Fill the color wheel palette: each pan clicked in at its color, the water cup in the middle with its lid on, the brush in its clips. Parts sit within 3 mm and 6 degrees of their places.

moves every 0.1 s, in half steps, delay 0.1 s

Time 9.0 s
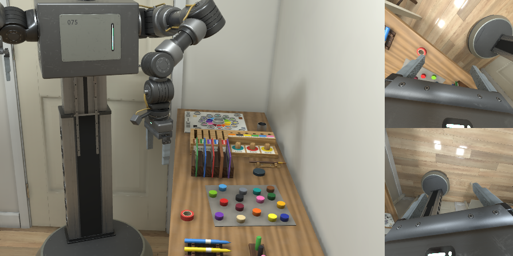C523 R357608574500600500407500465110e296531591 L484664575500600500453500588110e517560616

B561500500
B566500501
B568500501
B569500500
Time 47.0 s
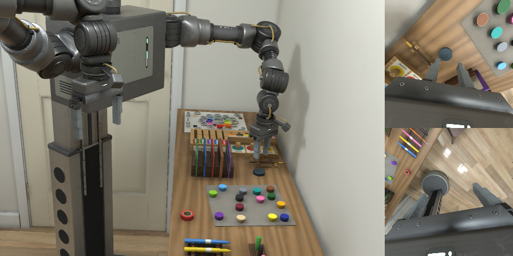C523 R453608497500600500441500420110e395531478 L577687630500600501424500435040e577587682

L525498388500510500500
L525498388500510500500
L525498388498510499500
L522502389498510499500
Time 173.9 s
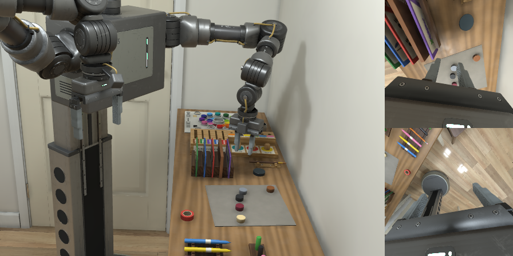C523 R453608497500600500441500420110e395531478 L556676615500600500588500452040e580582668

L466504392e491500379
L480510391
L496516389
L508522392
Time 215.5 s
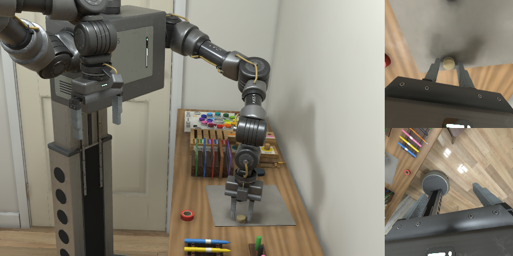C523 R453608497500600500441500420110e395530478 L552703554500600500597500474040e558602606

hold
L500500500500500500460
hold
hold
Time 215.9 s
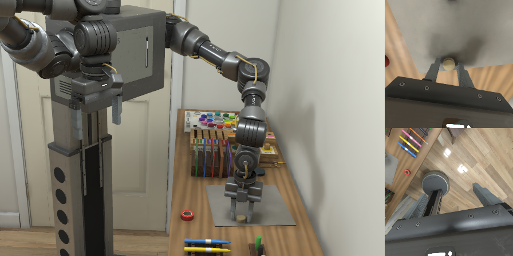C523 R453608497500600500441500420110e395530478 L552704554500600500597500474038e557603606

hold
hold
hold
L500486500
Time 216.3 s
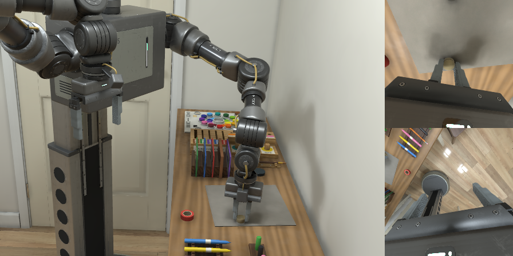C523 R453608497500600500441500420110e395530478 L552704554500600500597500474025e557603606

L499468502
L500440507500502500500
L498420518499504502500
L493418545502508501500
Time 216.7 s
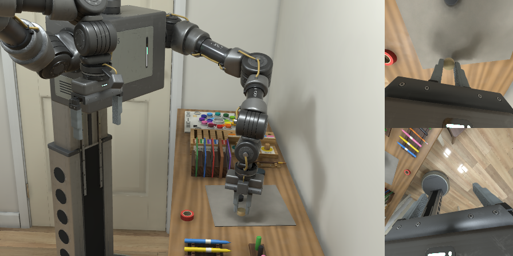C523 R453608497500600500441500420110e395530478 L551695555500600500596499473025e560599607

L489432575502510501500e545450563
L485448597502510501500e547458576
L485458604499510502500e544462581
L487464608502510501500e537454577
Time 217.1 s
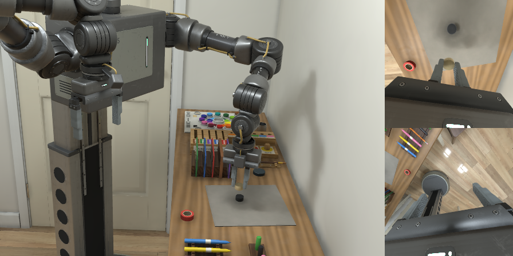C523 R453608497500600500441500420110e395530478 L549681570501600500594499467025e569588619

L492468608502510501500e530454580
L501476612502510501500e527468592
L514480610502510501500e525478600
L526490613502510501500e520490611
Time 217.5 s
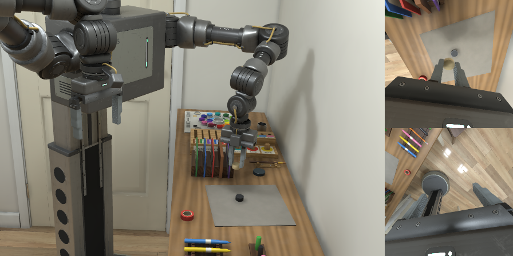C523 R453608497500600500441500420110e394530478 L549675593501600499592499460025e576580637

L537494608502510501500e516488618
L540500607502510501500e508492620
L538500606500510500500
L532502607500510500500
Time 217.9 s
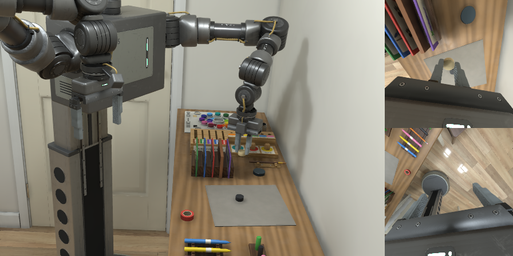C523 R453608497500600500441500420110e394531478 L557674615500600500589500454025e580578661

L530500608500510500500
L526500610500510500500
L524500609500510500500
L522500608503510499500
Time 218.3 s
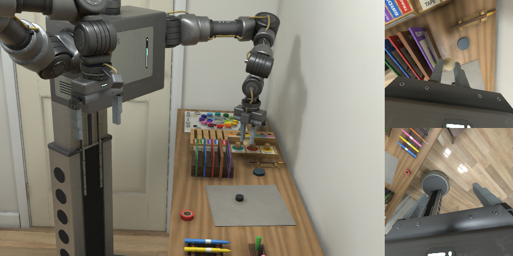C523 R453608497500600500441500420110e394531478 L563674638500600499585500447026e576579689

L521500610503510499500
L519500610501510498500
L511500611500510500500
L499498612500510500500
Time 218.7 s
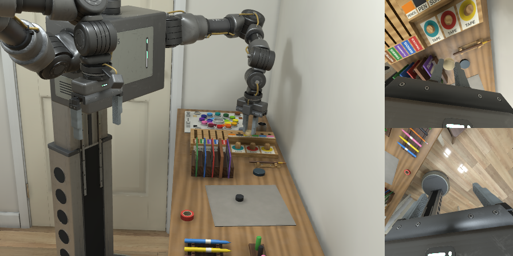C523 R453608497500600500441500420110e394531478 L568674664500600500580500440026e561581719

L485498611500510500500
L471500607501510498500
L459500604501510498500
L454500601502510501500
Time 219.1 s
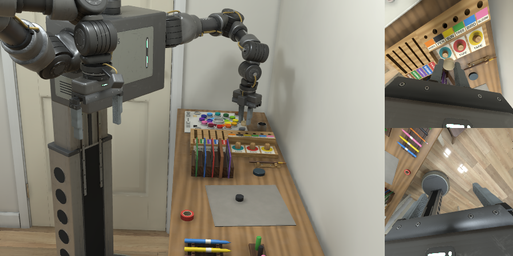C523 R453608497500600500441500420110e394531478 L564674684500600500576500435026e546583735

L453500603502510501500e393496566
L451502601500510500500e395474555
L450500603500510500500e392466548
L448498599500510500500
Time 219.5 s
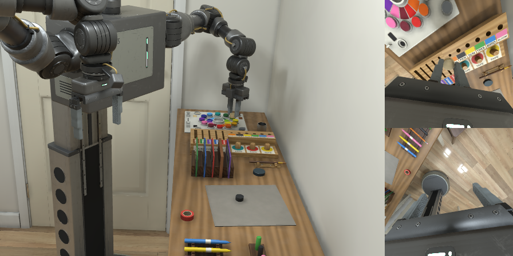C523 R453608497500600500441500420110e395530478 L553674708499600500571500429026e518581751

L444498594501510498500
L437500590501510498500
L429500588500510500500e390486514
L427500584500510500500e389488509
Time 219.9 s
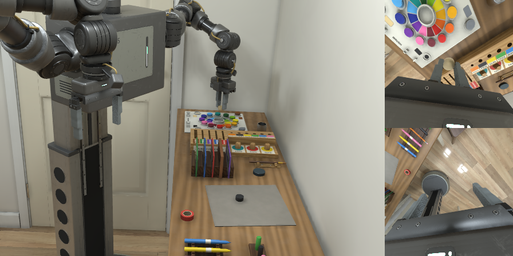C523 R453608497500600500441500420110e395530478 L542674726500600500566500425026e501577756

L428502582500510500500e397486502
L433506588502510501500e412488497
L444510594502510501500e426496494
L458514601500510500500e449496494
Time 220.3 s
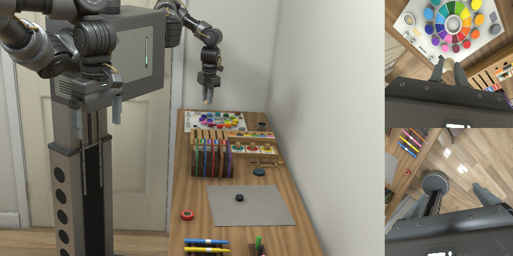C523 R453608497500600500441500420110e394531478 L526675747500600500560500420026e476575757

L471518604500510500500e472500496
L479522609502510501500
L484528605503510499500
L485540599503510499500
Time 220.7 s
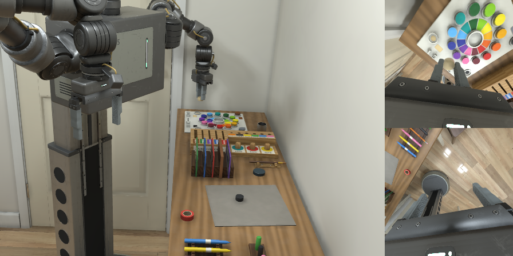C523 R453608497500600500441500420110e394531478 L522679766500600500555500416026e472575756

L489556582500510500500
L494564551500508500500
L500562519
L502548501503502499500
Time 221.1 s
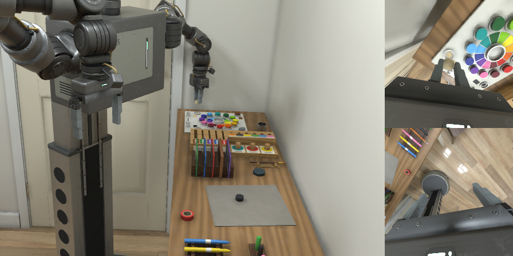C523 R453608497500600500441500420110e394531478 L520691781500600500549500413026e478581757

L499528497
L499514497500502500500
L501508498
hold
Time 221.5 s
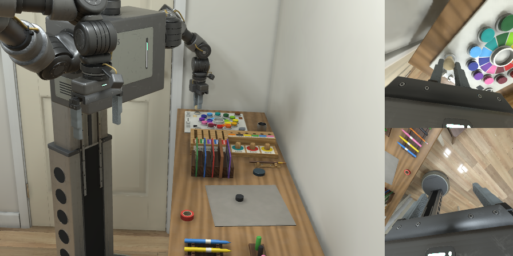C523 R453608497500600500441500420110e394531478 L520696781500600500548500413026e479586757

hold
L500500500
hold
hold
L501508498e497512498
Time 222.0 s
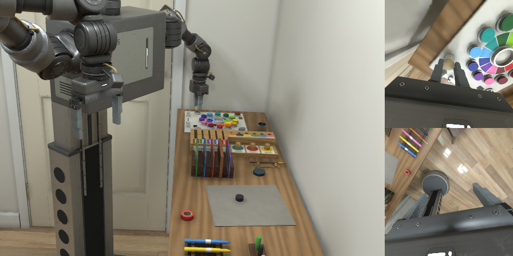C523 R453608497500600500441500420110e394531478 L520697781500600500548500412026e480587757

L502516497
L501520498
L500518500
L500518500
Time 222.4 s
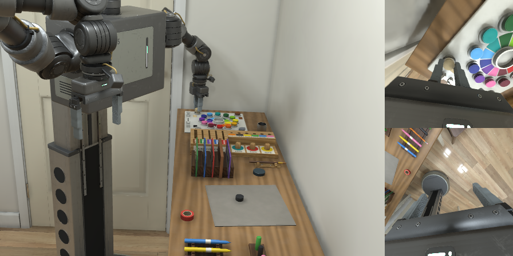C523 R453608497500600500441500420110e394531478 L520700780500600500548500412026e480589757

L500518500
L500520500
L500526500
L500528500
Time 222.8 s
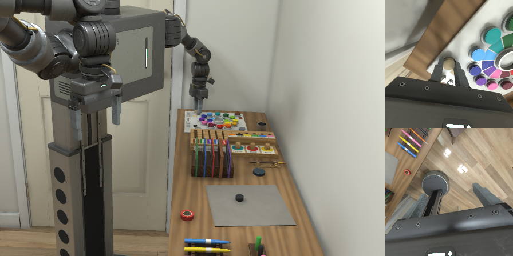C523 R453608496500600500441500420110e394530478 L520702780500600501548501413026e481591757

hold
L500516500
L500504500
L500502500
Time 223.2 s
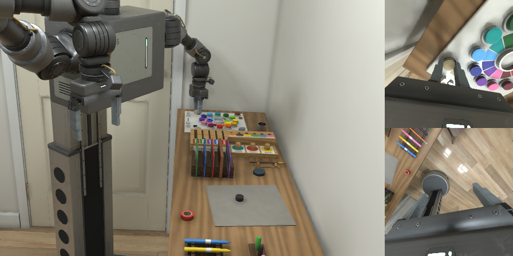C523 R453608496500600500441500420110e394531478 L520702780500600501548500412026e481592757

hold
hold
hold
L500498500
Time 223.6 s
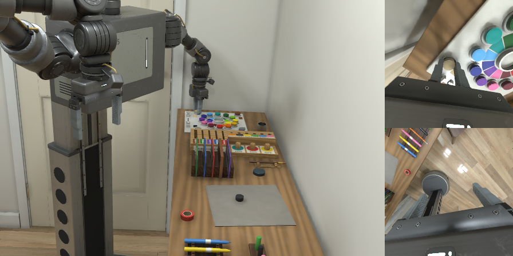C523 R453608497500600500441500420110e394531478 L520702780500600500548500412026e481591757

L500496500
hold
hold
L500498500
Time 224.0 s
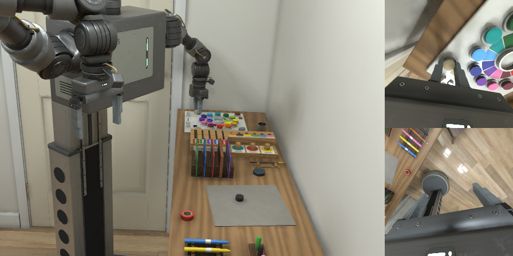C523 R453608497500600500441500420110e394531478 L520702780500600500548500412026e480591757

L500500500500500500514
L500502500
hold
hold
L500498500
